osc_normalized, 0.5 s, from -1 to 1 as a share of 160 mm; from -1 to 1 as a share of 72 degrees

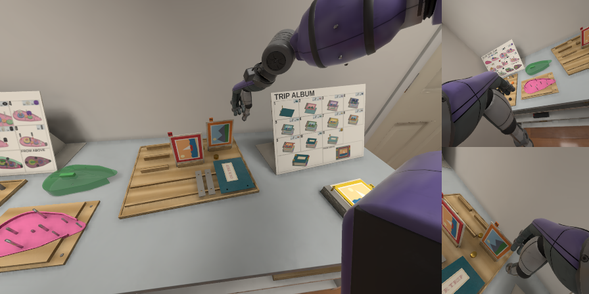R 564 -336 209, 2 -1 -100, 100 0 2, 27, tips 15 26 124, 21 67 126, 4 68 125, -13 68 121. L 290 380 362, 0 1 -100, -100 0 0, 96, tips 15 12 123, 21 -106 124, 4 -106 125, -13 -107 122. Base. Head -29 39. Camera 177 -41 451, 68 -38 -63, -49 -87 0

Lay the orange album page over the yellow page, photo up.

[0.418, 0.192, -0.042, 0.011, 0.002, -0.210, 0.44, 0.000, 0.000, 0.000, 0.000, 0.000, 0.000, 0.000, 0.000, 0.000, 0.000, 0.000, 0.000, 0.000, 0.000, 0.000, 0.000, 0.000, 0.000, -1.00, 0.000, 0.000, 0.000, 0.000, 0.000, 0.000, 0.000, 0.000, 0.000, 0.000, 0.000, 0.000, 0.000, 0.000, 0.000, 0.000, 0.000]
